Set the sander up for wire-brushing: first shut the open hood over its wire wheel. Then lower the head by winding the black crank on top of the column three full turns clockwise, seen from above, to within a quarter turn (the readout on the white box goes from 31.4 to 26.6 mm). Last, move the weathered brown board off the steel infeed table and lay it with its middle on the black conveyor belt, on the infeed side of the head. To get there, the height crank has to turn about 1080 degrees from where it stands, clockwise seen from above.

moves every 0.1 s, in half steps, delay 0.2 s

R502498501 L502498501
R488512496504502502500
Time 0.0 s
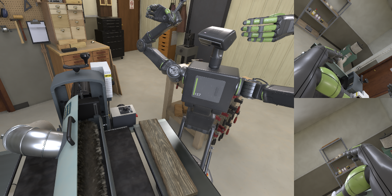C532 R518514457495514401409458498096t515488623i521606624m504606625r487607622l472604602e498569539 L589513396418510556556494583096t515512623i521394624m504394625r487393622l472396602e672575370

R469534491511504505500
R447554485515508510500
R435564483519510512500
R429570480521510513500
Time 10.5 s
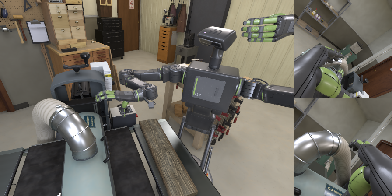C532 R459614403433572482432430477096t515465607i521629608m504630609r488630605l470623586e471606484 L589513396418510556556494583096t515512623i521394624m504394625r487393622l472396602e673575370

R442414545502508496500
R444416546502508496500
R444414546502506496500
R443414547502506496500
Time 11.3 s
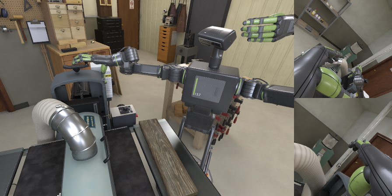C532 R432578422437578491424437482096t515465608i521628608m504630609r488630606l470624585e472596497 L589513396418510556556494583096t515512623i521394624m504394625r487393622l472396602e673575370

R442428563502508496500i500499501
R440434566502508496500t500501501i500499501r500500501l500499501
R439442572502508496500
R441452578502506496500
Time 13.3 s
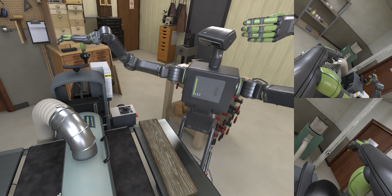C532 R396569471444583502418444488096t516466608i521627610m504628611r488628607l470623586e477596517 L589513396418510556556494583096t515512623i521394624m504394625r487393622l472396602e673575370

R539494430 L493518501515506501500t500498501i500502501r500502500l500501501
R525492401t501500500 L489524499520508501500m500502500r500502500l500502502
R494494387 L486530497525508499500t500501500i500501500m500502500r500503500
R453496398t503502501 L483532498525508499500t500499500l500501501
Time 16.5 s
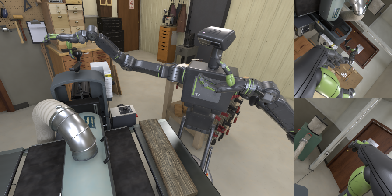C532 R380569473444583503418444489096t517469610i521627610m504628611r488628607l470623586e474593509 L564556392432434532566426487065t515492624i521412626m504412625r488411621l473410609e672618368

R568498409t501496498 L495530493528502498500t500498500i500502500m500503500r500502500l500501500
R525496392e484482438 L494530495528504498500t500492500i500504500
R484496389t503497498 L492530494528504498500t500501500i500502500m500502500r500502500l499498499
R444494407t504498499 L493528496528502498500t500501500l499498499
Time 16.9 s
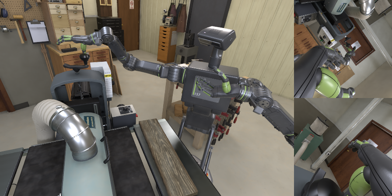C532 R400569464443582502418444488096t512468609i521627610m504628611r488628607l470623586e475595514 L563562390431430519564429472060t515489624i521415626m504414625r488414621l473416610e673622369

R415496433t505499500 L495528497526502497500l499497499
R398492476t506500500 L494528499526502497500
R394492516 L496528500528502498500
R412496563t502501501 L495528502528502498500
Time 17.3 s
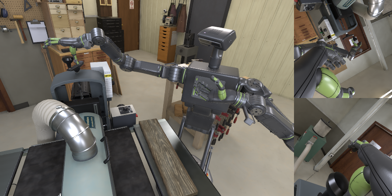C532 R390569445445583502417445487096t513465608i521627610m504628611r488628607l470623586e472590496 L561569388430428506562435456058t515489624i521417626m504416625r488416621l473418611e674626371

R441498596t500502502 L496528503528502498500
R480498615t498503502 L497528505526502497500
R521498614 L497528505526502497500
R565498593t496502500 L496528503527502500500
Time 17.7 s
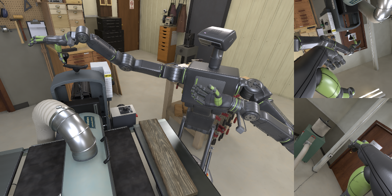C532 R371569454445583503417446488096t520464608i521627610m504628611r488628607l470623586e473585489 L559576387429430492561445443058t515489624i521417626m504416625r488416621l473418611e675629373

R596500562t496500500 L497530501527500500500
R613500516t496499499 L500530500528500498500
R609498483t497498498 L503526499525502499500
R572498478t499496497 L502518496516502499500
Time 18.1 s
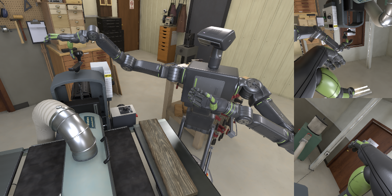C532 R381569474443582503418444489096t517469610i521627610m504628611r488628607l470623586e474593510 L557583387428433479560458432058t515489624i521417626m504416625r488416621l473418611e677630374

R526498488
Rt501497498
Rt502497498 L502500501500500500500
R504492502 L503500504502500501500
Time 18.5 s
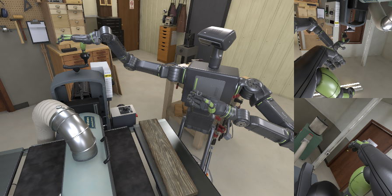C532 R396569471443582503418444488096t513467609i521627610m504628611r488628607l470623586e477596517 L557587387428437471559466427058t515489624i521417626m504416625r488416621l473418611e678628374

R502470505t502499499 L503514504515500501500
R496442507 L501530503528500498500
R496418509t501501501e488460447 L499540502534500499500
R503412508502496501500t500502502e491454446 L498542504534502499500
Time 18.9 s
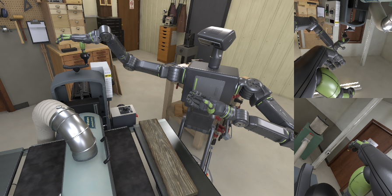C532 R395567471444583502418445488096t514464607i521627610m504628611r488628607l470623586e476595515 L556589387428438469559469425058t515489624i521417626m504416625r488416621l473418611e679626373

R533446492504486500500e496476476 L499540506534502499500
R567498469508476497500 L500538509536500500500
R583530459510472498500m500500499 L499538511536500500500
R585546455511472496500 L500538513536500500500e492526507
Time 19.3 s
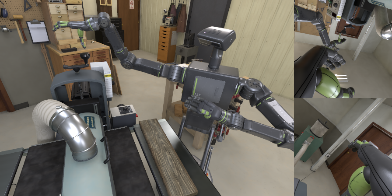C532 R397552471445583501418446483096t515466608i521627610m504628611r488628607l470623586e474588505 L555598387427449455558489419058t515489624i521417626m504416625r488416621l473418611e678628373

R583554455510472494500 L501538512534500499500e491526509
R582556452510470494500t500499500m500501500r500501500l500501499 L502538510533500501500e491532513
R582558452510470494500i500500499 L501538512535500502500
R579562454510470494500 L502536514535500502500
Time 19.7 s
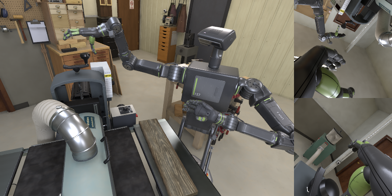C532 R414561461447584496422449463096t515466608i521627610m504627610r488628607l470623586e476593514 L555607389427463443558511419058t515489624i521417626m504416625r488416621l473418611e677633375

R575568457510470494500 L504536515535500502500
R574570459510470494500 L504536515535498502500
R573572458510470494500 L504536518535498502500
R568574458508472493500t500500499i500501500m500500499r500500499 L504534518534498504500
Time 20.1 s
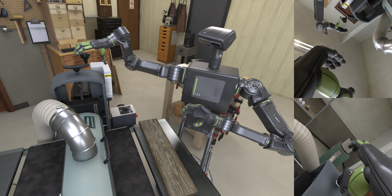C532 R430574451451587491431455443096t515465609i521627609m504628610r488629607l470624585e479597522 L554616391427478435558532425058t515489624i521417626m504416625r488416621l473418611e675642380

R565576459507472490500 L504534518534498504500e492534525
R563576460508472488500 L504532518534498504500
R560578461508472488500e509510513 L505532521534496504500e496520516
R556578463506472487500m500501500r500501500 L505530521534496504500e494536535
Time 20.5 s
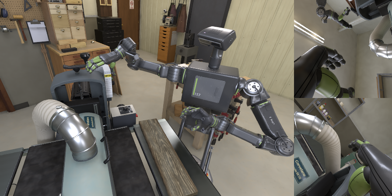C532 R445591442457589488444463426096t515465608i521628608m504628609r488629606l470624585e482599529 L555625394429495430558551437058t515489624i521417626m504416625r488416621l473418611e674650385

R555580463506472487500 L507530521534496504500e495544545
R555584463509474487500 L507530521533496505500e495540540
R555580463508474488500 L508524520529496505500e494530535
R555580463508472488500 L507522517527496505500
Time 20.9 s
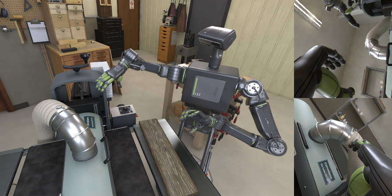C532 R457609433468594485457472414096t515465608i521628609m504629609r488630606l470624585e484601531 L555633399431511429558567454058t515489624i521417626m504416625r488416621l473418611e673657393

R555580463508472488500 L504522515526498502500
R555580463508472488500t500499499i500501499r500500499l500501499 L502526514525498499500
R553580462508474488500 L496534513529502496500
R553580462508474488500 L491542513530504495500
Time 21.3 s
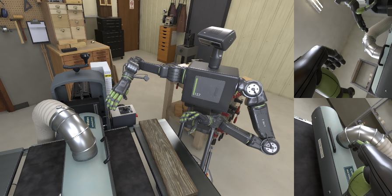C532 R469627425479597486474481405096t515465608i521628609m504629609r488630606l470624585e483601529 L556639403432524431557577471058t515489624i521417626m504416625r488416621l473418611e672663400

R553582462508474488500 L489546513530506493500
R555582463506474487500 L489546513532508494500e494502504
R555580463508472488500 L489544513532508494500
R555580463508472488500m500501499r500501500 L489544513530506493500
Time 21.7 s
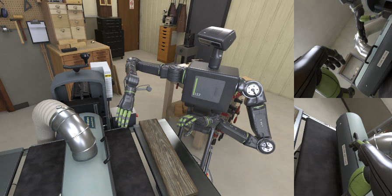C532 R481646417490599490492489401096t515464607i521629608m504629609r488630605l469625584e479600522 L554649406432541439559579487058t515489624i521417626m504416625r488416621l473418611e671666404

R553582462508474488500 L489546513533506492500
R552580463508474488500 L489546513533506492500
R554578464507474490500 L489546513530506493500
R551574465505476489500 L489544513530506495500e495500497
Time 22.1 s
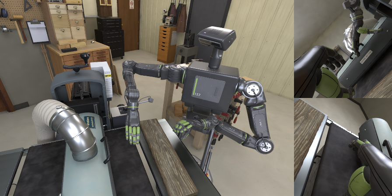C532 R493664409501600495512495401096t515464607i521629608m504630609r488631605l469625584e474602508 L551660409432557455563578503058t515489624i521417626m504416625r488416621l473418611e670667405

R546564471504484493500 L491542513530506495500
R535548479 L492538512528506494500
R521526490 L496522507518504496500
L501506503
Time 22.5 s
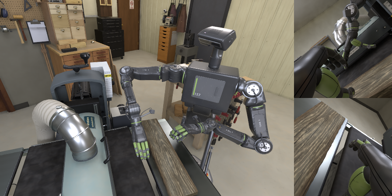C532 R503681402509600501528498404096t515464607i521629608m504630608r488631605l469625584e472608493 L549670412433569473567572518058t515489624i521417626m504416625r488416621l473418611e669667405

hold
R502496501
hold
hold
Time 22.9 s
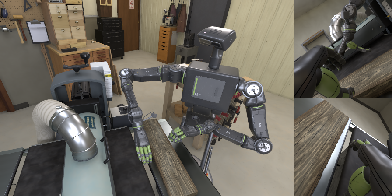C532 R506684400509600501528498404096t515464607i521629608m504630608r488631605l469625584e472609490 L548673414434572479569569522058t515489624i521417626m504416625r488416621l473418611e669667405

hold
R504494500 L504496500
hold
hold
hold
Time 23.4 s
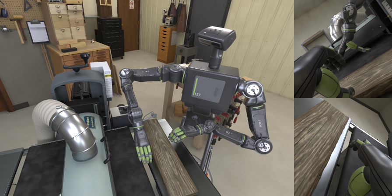C532 R506684400509600501528498404096t515464607i521629608m504630608r488631605l469625584e472609490 L548673413434572479569569522058t515489624i521417626m504416625r488416621l473418611e669667405

R502520501 L504520502
R503540504e501506485 L503540504
R507546504e501510485 L499544502
R512536504 L494536499
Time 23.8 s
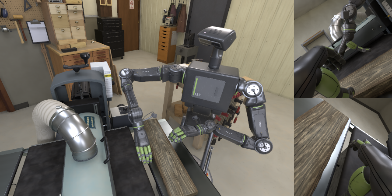C532 R506686400509600501528498404096t515464607i521629608m504630608r488631605l469625584e472610489 L548675413434572479569569522058t515489624i521417626m504416625r488416621l473418611e670667405

R519524507 L484524496
R525508508 L478512495
R530500508 L475502492
R525498504 L477498488
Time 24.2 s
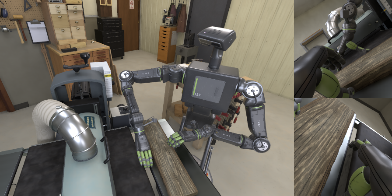C532 R508694401509600501528498404096t515464607i521629608m504630608r488631605l469625584e472612487 L546683413434572479569569522058t515489624i521417626m504416625r488416621l473418611e669670409

R508500484500498500500 L469498473499498502500
R492500462500494500500 L462500456499496502500e460496478
R482500455500492500500 L455500451499494502500t499493501
R481498462t505500500i505501499 L455502455497494501500t499490501
